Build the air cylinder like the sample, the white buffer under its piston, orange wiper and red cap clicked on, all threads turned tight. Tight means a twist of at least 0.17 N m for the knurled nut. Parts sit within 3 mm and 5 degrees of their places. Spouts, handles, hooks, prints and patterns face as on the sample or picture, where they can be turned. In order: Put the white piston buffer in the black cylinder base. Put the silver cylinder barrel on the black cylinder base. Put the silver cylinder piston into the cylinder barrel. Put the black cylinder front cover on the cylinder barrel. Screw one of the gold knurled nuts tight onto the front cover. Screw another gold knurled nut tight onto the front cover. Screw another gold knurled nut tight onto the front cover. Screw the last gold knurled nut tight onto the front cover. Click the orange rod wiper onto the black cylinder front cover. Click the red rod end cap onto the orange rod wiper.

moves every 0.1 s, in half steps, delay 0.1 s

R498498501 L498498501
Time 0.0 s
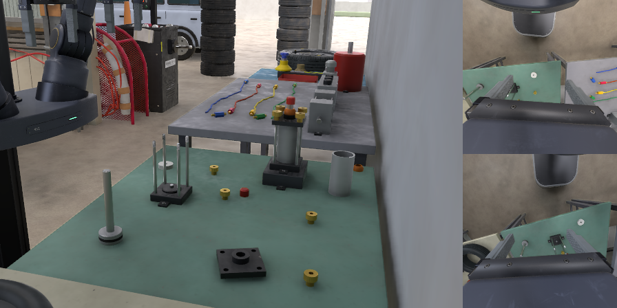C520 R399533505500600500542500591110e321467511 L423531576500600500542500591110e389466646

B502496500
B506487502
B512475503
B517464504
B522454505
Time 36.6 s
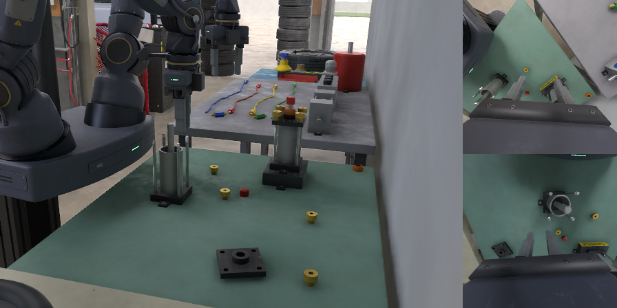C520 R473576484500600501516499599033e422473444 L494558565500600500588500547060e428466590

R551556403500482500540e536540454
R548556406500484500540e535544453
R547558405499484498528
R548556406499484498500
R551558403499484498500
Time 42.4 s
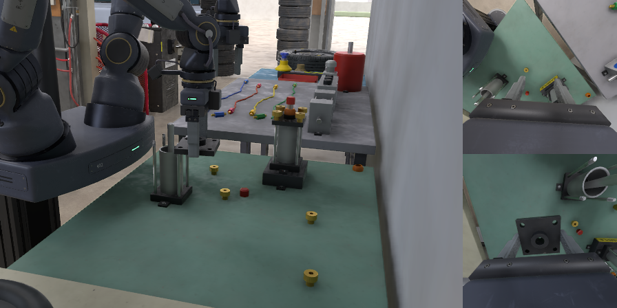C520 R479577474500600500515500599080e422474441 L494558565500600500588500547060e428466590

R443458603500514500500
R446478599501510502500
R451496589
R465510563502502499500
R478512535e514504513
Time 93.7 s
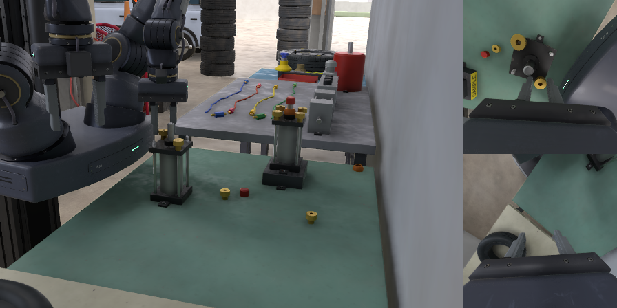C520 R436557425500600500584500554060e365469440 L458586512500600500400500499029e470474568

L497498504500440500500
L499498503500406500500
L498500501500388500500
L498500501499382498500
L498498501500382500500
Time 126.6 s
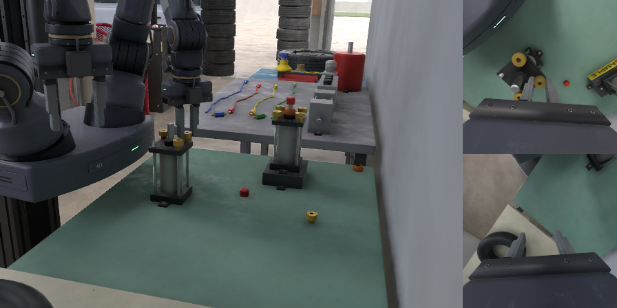C520 R436557425500600500584500554060e365469440 L472586508500600500595500532023e450466552

L500500504502618499500
L500500504502620499500
L500500504500622500500e519506517
L500500504500620500500
L500500504499618498500
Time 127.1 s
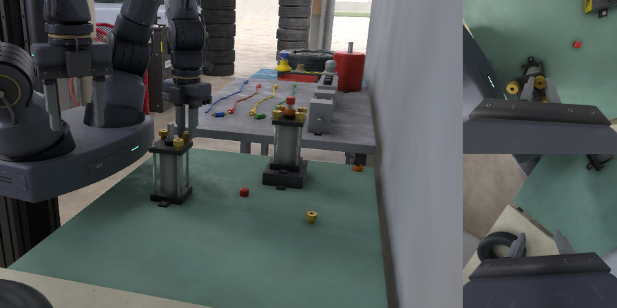C520 R436557425500600500584500554060e365469440 L472586508500600500577500436023e456467556

L502500503499618498500
L502500503499620498500
L502500503499618498500
L501500502499620498500
L501500502499616498500
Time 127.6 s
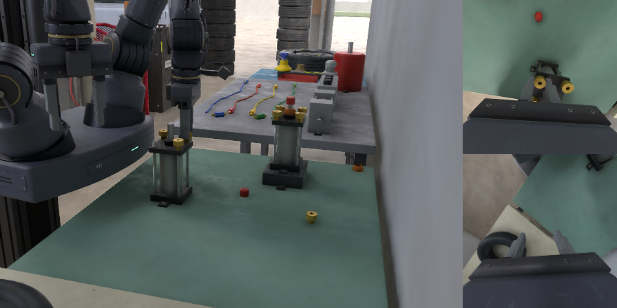C520 R436557425500600500584500554060e365469440 L472586508500600500476500403023e462470561

L501500502500604500500
L501500502500590500500
L501500502500552500500
L501500502500520500500
hold
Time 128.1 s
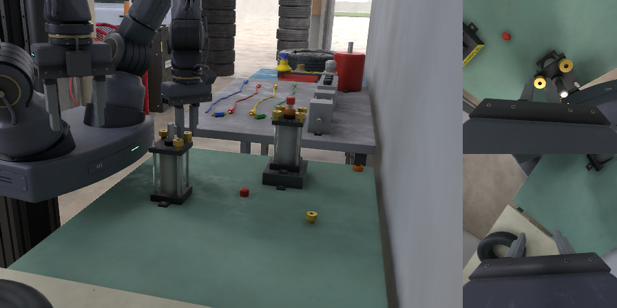C520 R436557425500600500584500554060e365469440 L472586509500600500416500445023e467473564

hold
L500500500500498500510
L500500500500498500507
hold
hold
L498498501500492500500
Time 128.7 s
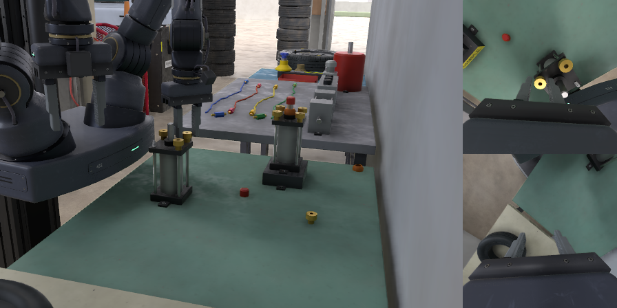C520 R436557425500600500584500554060e365469440 L472586508500600500416500446030e467473564

L498498501500462500500
L499498503499428498500e480488488
L499500503499400498500
L497498502500384500500
L497498502500382500500
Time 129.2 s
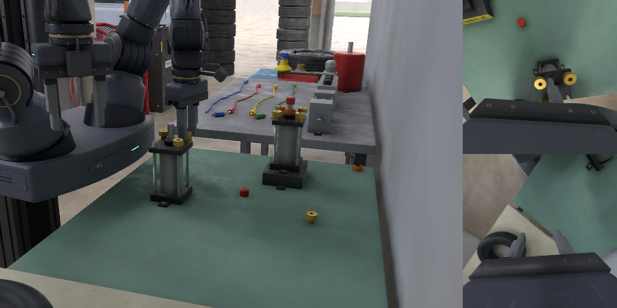C520 R436557425500600500584500554060e365469440 L472586508500600500461500408030e464471562

L499498503500382500500
L499500503500382500500
L498500501500380500500
L498498501500382500500e472490479
L498498501500382500500
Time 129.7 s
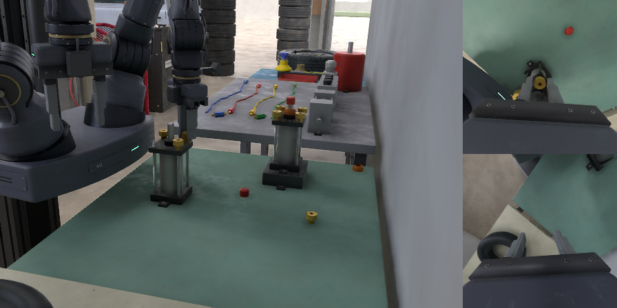C520 R436557425500600500584500554060e365469440 L472586508500600500566500425030e458468558

L498498501500382500500
L499500503500380500500
L499500503500380500500
L498498501500382500500
L498498501500380500500
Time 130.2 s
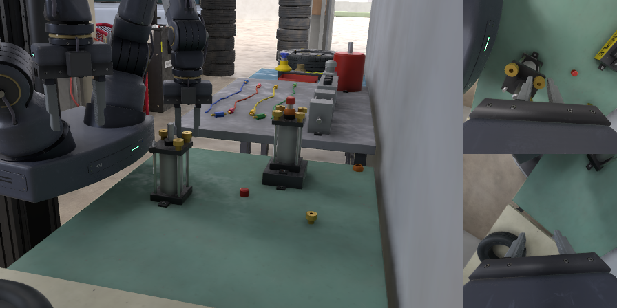C520 R436557425500600500584500554060e365469440 L472586509499600500596500526030e451466552

L498498501500380500500
L499500503500382500500e464496472
L499500503500380500500
L498498501500382500500
L498498501500382500500
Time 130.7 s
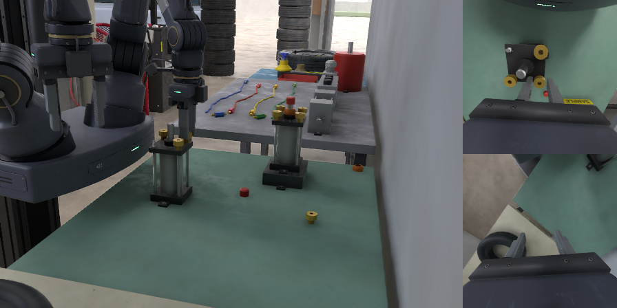C520 R436557425500600500584500554060e365470440 L472586508499600500506500600030e441465544

L499498503500394500500
L499498503500410500470
L498500501500446500500
L498500501
hold
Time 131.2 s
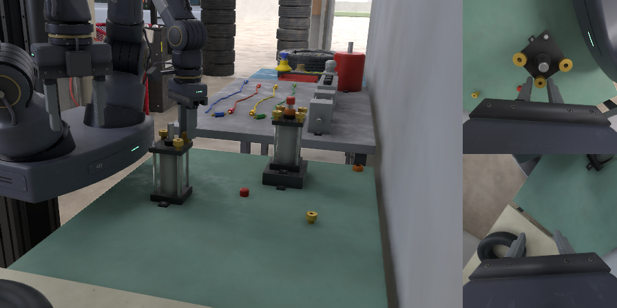C520 R436557425500600500584500554060e365470440 L472586508499600500445499583024e435465539

hold
hold
L499498503499508498500
L499498503499546498500
L499498503500590500500
L499498503500614500500
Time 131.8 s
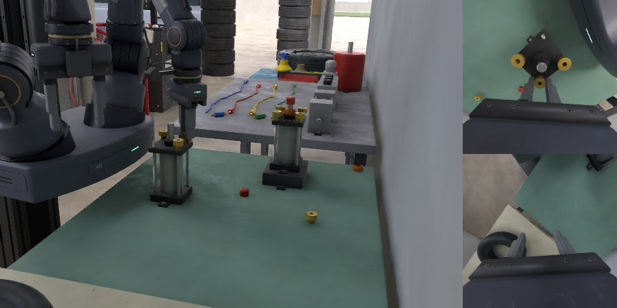C520 R436557425500600500584500554060e365470440 L472586508500600500467500594023e438465542

L499498503500616500500
L499498503500618500500
L499498503500618500500
L499498503500618500500
L499498503500618500500
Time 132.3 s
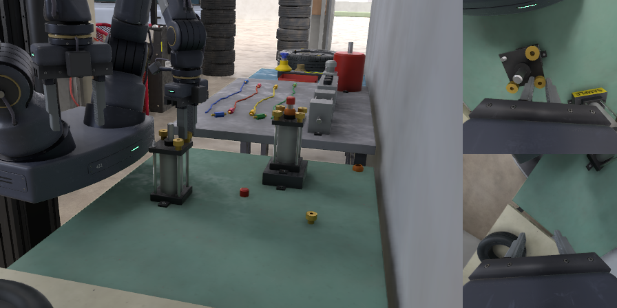C520 R436557425500600500584500554060e365470440 L472586508500600500561500579023e446465549

L499500503500620500500e524504519
L499500503500618500500
L499500503500618500500
L499500503500620500500
L500500504500620500500
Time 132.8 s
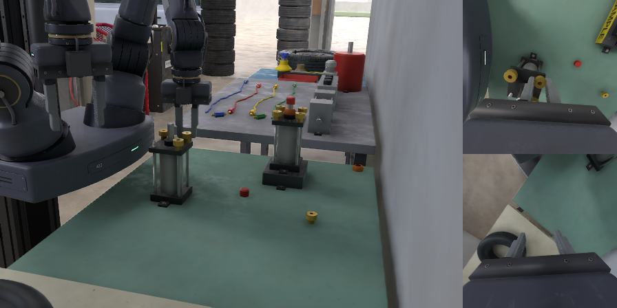C520 R436557425500600500584500554060e365470440 L472586508500600500595500468023e455467556

L500500504500618500500
L499500503500620500500
L499500503500624500500
L498500501500620500500e518506511
L498500501499608498500
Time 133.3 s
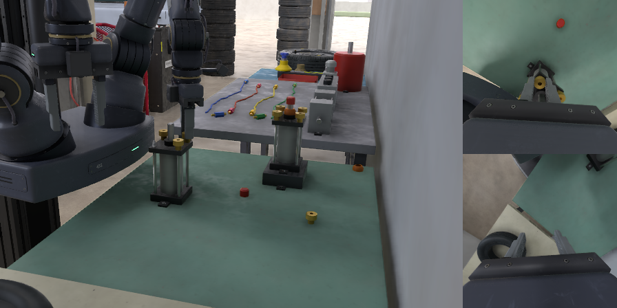C520 R436557425500600500584500554060e365470440 L472586508500600500525500403022e460469560

L497500502499568498500
L497500504500530500500
hold
hold
L497500504500550500500
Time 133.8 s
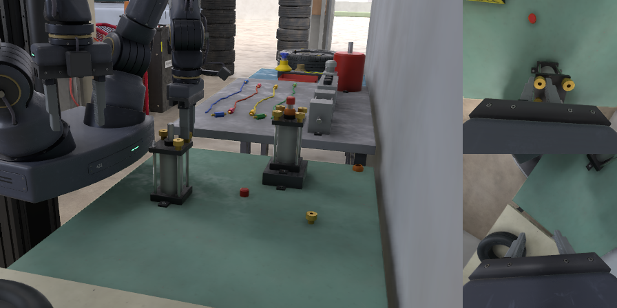C520 R436557425500600500584500554060e365469440 L472586508500600500475500403022e462470561

L497500504500588500510
L499500503500568500506
hold
hold
L498496501
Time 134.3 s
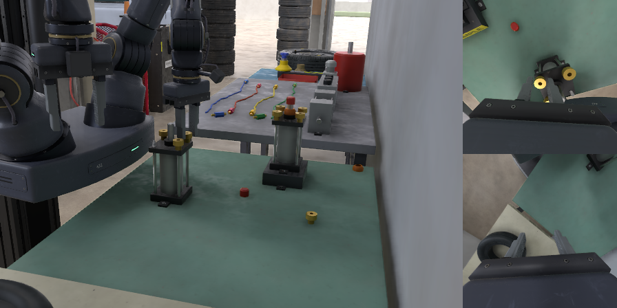C520 R436557425500600500584500554060e365469440 L472586508500600500437500423032e465471563

L502480499
L510470494499496498500
L542486481499480498500
L573510466498458497512
L595532453497426495500
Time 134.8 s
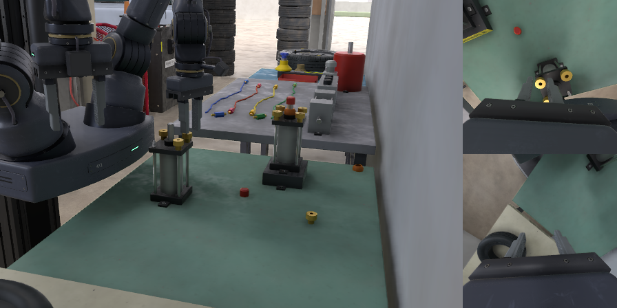C520 R436557425500600500584500554060e365469440 L476582506501600500441500419029e465471564

L608544447498400492500
L609548448499390489500
L611548445500386488500
L611548445503386489500e525558390
L610550447505388488500
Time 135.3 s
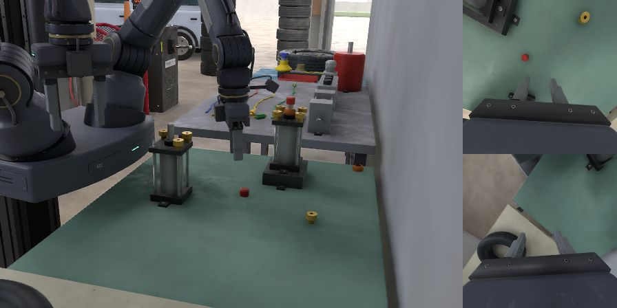C520 R436557425500600500584500554060e365470440 L508595491507600504535501406041e477485536

L609550448506392490500
L602548449505398493500
L595546453506420494500
L588546457504446495500
L565540468501472497500
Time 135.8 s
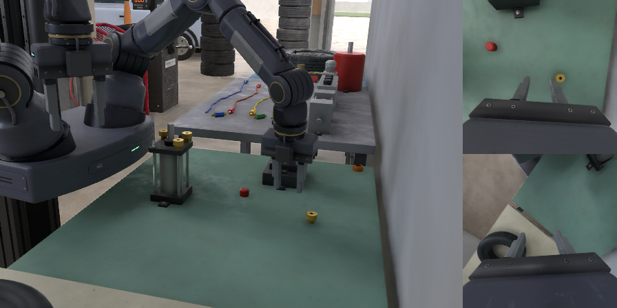C520 R436557425500600500584500554060e365470440 L533607478505599516593501463041e484507517

L540530482499490498500
L518516492
hold
hold
hold
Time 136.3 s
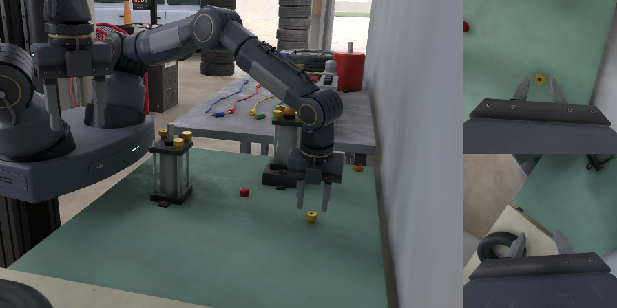C520 R436557425500600500584500554060e364470440 L543614473504598517597500475041e489523512

hold
L499514503
L499530503
L499530503
L499518503
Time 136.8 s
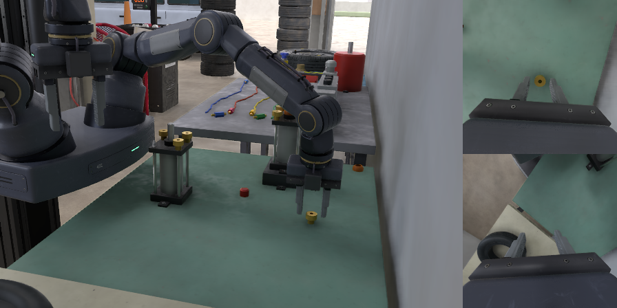C520 R436557425500600500584500554060e365470440 L544618473504598517597500475041e489525511

L499508503
hold
hold
L498498501500498500460
hold
hold
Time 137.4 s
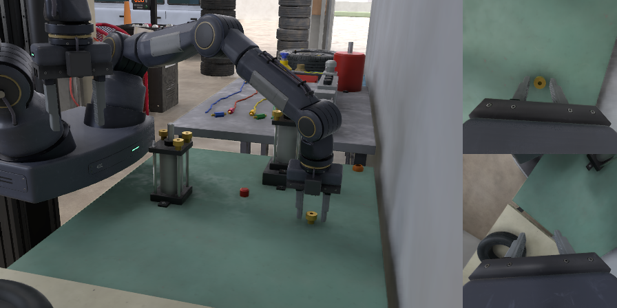C520 R436557425500600500584500554060e365470440 L544620473504598517597500476041e489527511

hold
hold
hold
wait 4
L497498504
hold
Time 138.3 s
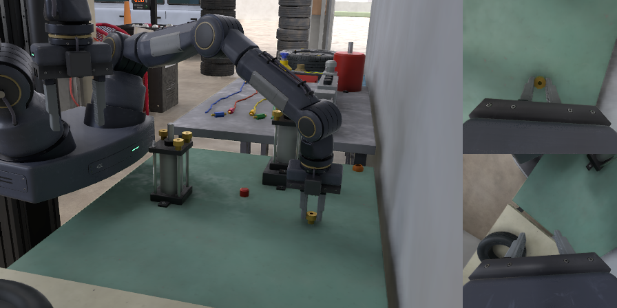C520 R436557425500600500584500554060e365470440 L544620473504598517597500476023e489527511

hold
hold
L494472501500496500500
L483446503500484500500
L457428501500450500500
L433430503498416501500
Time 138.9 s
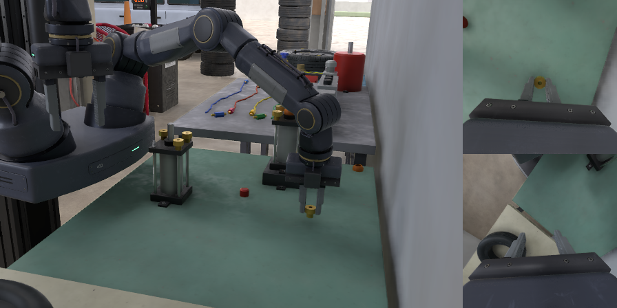C520 R436557425500600500584500554060e365470440 L541613473503598517599500486023e487519512

L421438503500398500500
L421450503501390502500
L419458502499384503500
L419462502498384501500e456434507
L421464506500388500500e447432507
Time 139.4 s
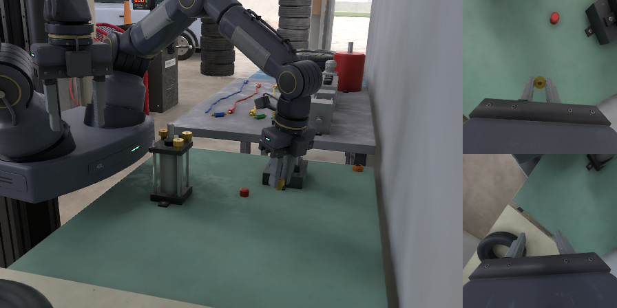C520 R436557425500600500584500554060e365470440 L520598473487599511566500575023e476500514

L420464508500388500500e443432513
L420464513500386500500e438434521
L419462515500384500500e429432524
L422462521498388501500e421436523
L424464524498388501500
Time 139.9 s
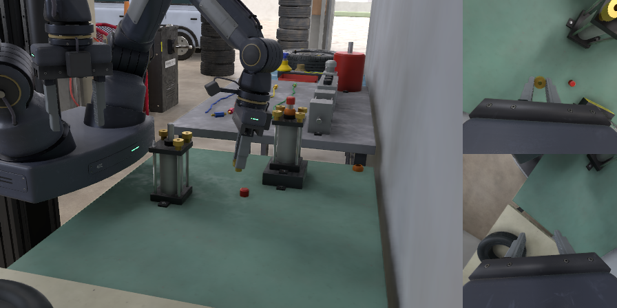C520 R436557425500600500584500554060e365470440 L500590475484599496475500597023e462484518

L424464529501386502500
L425464530501386502500
L426464535500386500500
L428466538500388500500
L423464543500390500500
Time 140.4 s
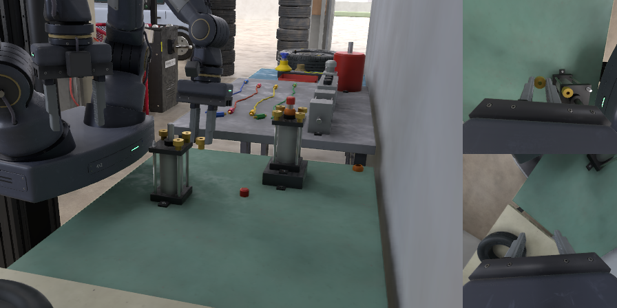C520 R436557425500600501584500554060e365469440 L480580483496598483403500525023e435470526

L417464549500396500500e350498536
L412474552500422500500e373502551
L414488551501450502500e411500566
L439506539501474502500e452500545
L471520521e493498516
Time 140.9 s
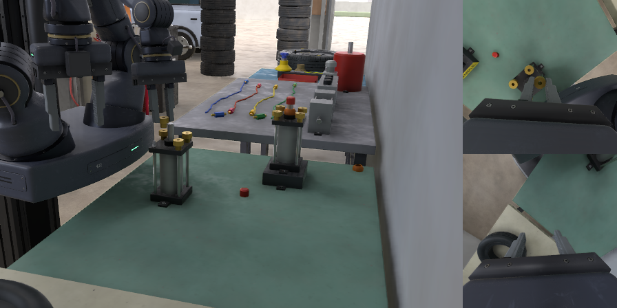C520 R436557425500600501584500554060e365469440 L458573495509598485415500447023e402467540

L491518508e509496500
L497508502e506498499
Le503500501
hold
hold
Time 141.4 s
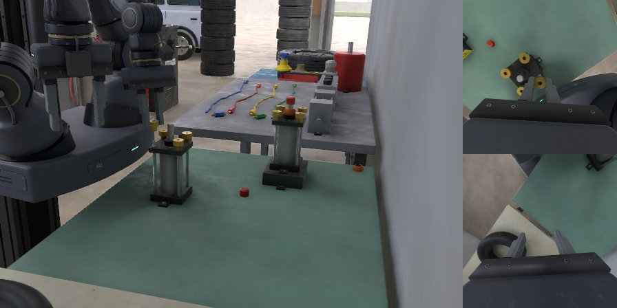C520 R436557425500600500584500554060e365469440 L454576498510598485417500444023e402467542

L501512502
L498524501
L498526501
L499520503
L499516503
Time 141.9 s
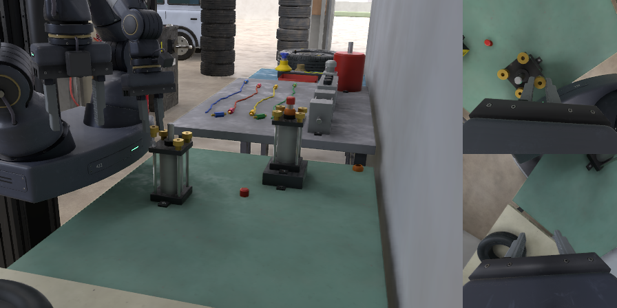C520 R436557425500600500584500554060e365469440 L454581497510598486417500444023e403468539

L501516502
L501516502
L499514503
L499508503
L499502503
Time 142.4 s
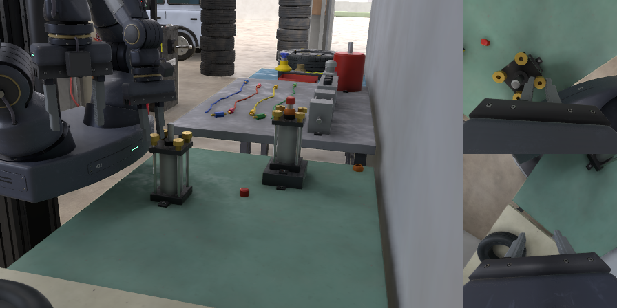C520 R436557425500600500584500554060e365469440 L454585497509598485417500444023e407468535

hold
hold
L499502503502500499510
L499502503502500499507
L499502503500500500500
hold
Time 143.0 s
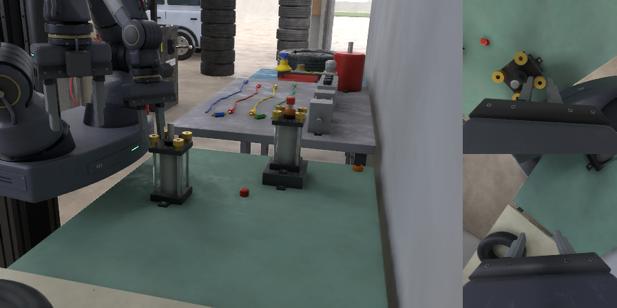C520 R436557425500600500584500554060e365469440 L454585498510599486417500444033e406468535

L500498500507500505500e507502487
L500496500525500516500e512510464
L500496504528500517470
L500498504514500508500
L500498504
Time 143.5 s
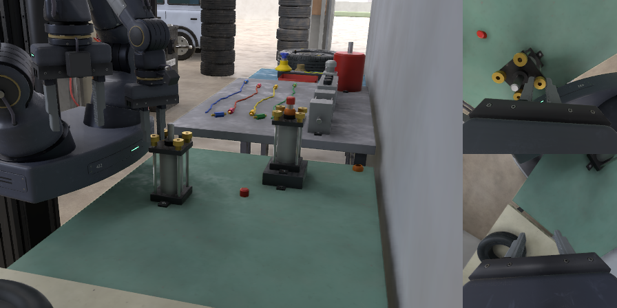C520 R436557424500600500584500554060e365470440 L454585497500600500417500445023e408470528

hold
L499498503500524500500
L499498503500566500500
L499498503500598500500
L499498503500614500500
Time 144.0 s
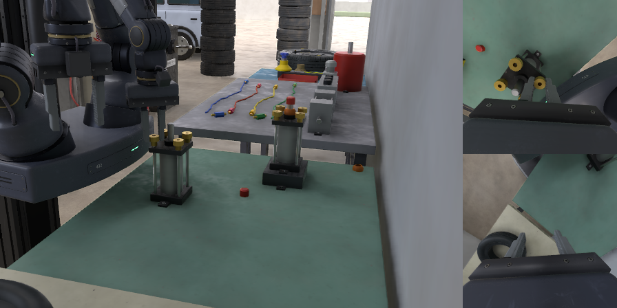C520 R436557425500600500584500554060e365470440 L454585497500600500403500474023e412469530

L499498503500618500500
L499498503500620500500
L499498503500620500500
L499498503500618500500
L499498503500620500500
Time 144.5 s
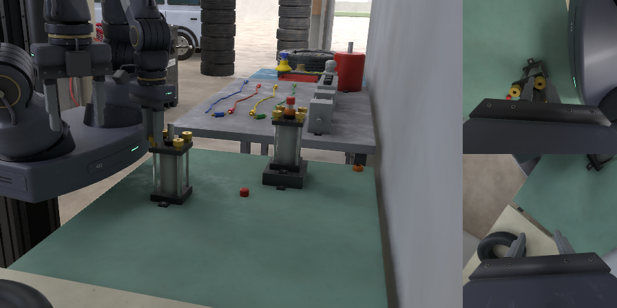C520 R436557425500600500584500554060e365470440 L454585497500600500434500575023e426465537

L499498503500618500500
L501498502500618500500
L501498502500618500500
L501498502500618500500
L501498502500618500500
